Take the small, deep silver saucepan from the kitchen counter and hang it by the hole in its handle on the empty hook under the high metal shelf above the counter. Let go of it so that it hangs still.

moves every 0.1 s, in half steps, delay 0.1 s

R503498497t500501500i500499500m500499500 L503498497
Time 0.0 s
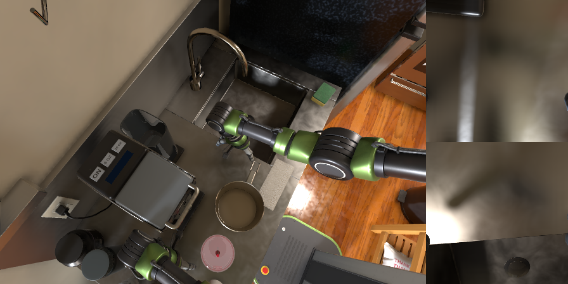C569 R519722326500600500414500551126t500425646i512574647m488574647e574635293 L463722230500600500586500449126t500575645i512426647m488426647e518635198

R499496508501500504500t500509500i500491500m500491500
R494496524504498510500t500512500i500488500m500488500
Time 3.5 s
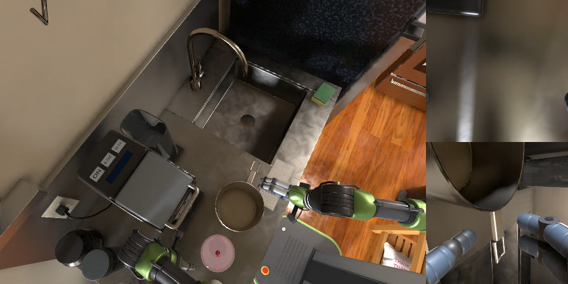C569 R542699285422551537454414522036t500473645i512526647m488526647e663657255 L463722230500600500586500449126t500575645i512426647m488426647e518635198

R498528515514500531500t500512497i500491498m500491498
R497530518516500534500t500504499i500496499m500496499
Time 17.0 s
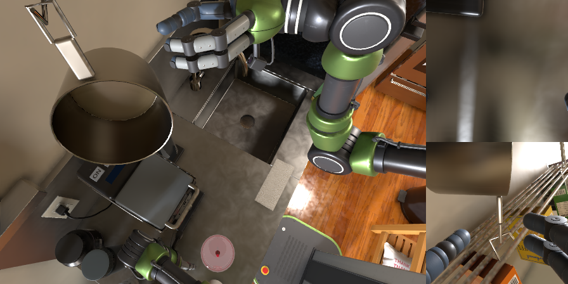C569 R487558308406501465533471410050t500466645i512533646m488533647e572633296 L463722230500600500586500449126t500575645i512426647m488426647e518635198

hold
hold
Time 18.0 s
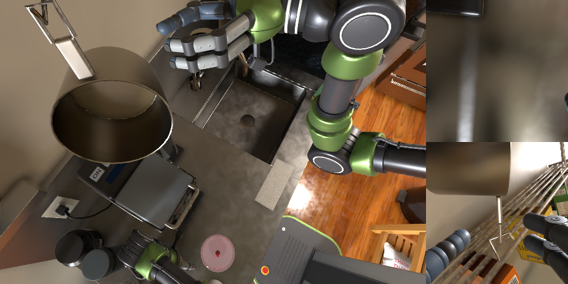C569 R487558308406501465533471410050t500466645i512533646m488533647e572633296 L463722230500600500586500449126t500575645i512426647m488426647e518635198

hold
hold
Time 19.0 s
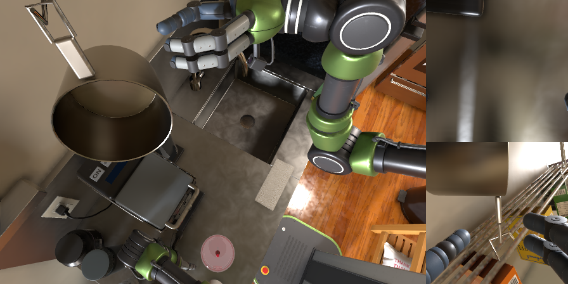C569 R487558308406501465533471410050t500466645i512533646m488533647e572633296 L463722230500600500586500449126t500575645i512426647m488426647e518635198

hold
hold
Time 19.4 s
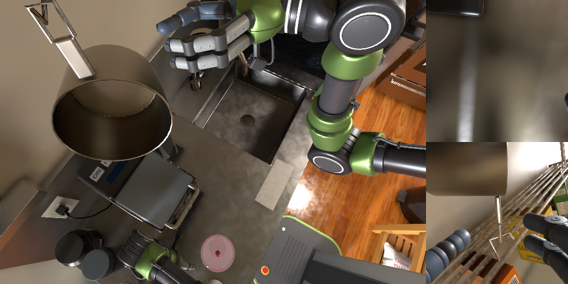C569 R487558308406501465533471410050t500466645i512533646m488533647e572633296 L463722230500600500586500449126t500575645i512426647m488426647e518635198

hold
hold
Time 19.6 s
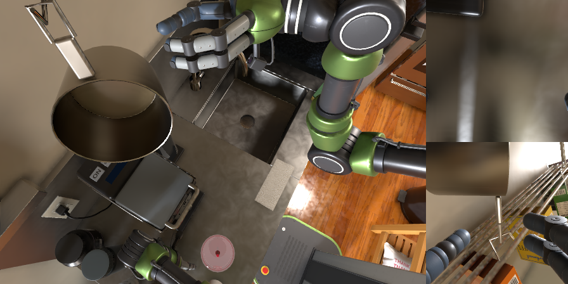C569 R487558308406501465533471410050t500466645i512533646m488533647e572633296 L463722230500600500586500449126t500575645i512426647m488426647e518635198

hold
hold
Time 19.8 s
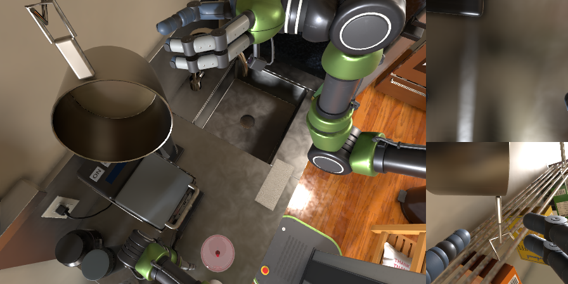C569 R487558308406501465533471410050t500466645i512533646m488533647e572633296 L463722230500600500586500449126t500575645i512426647m488426647e518635198

hold
hold
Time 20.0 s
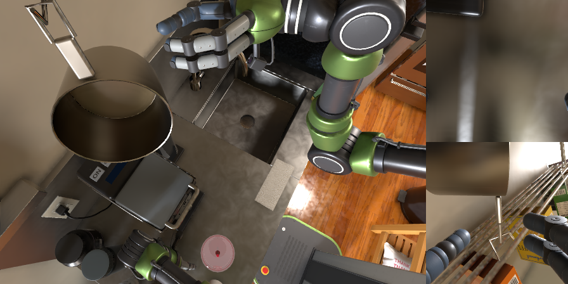C569 R487558308406501465533471410050t500466645i512533646m488533647e572633296 L463722230500600500586500449126t500575645i512426647m488426647e518635198

hold
hold
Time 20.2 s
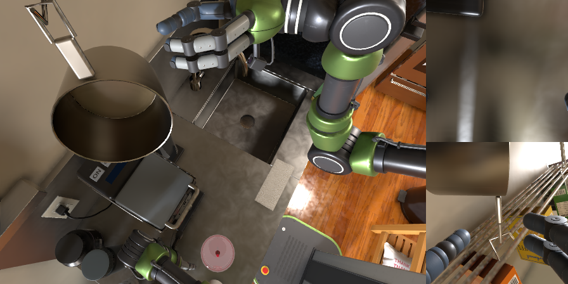C569 R487558308406501465533471410050t500466645i512533646m488533647e572633296 L463722230500600500586500449126t500575645i512426647m488426647e518635198

done
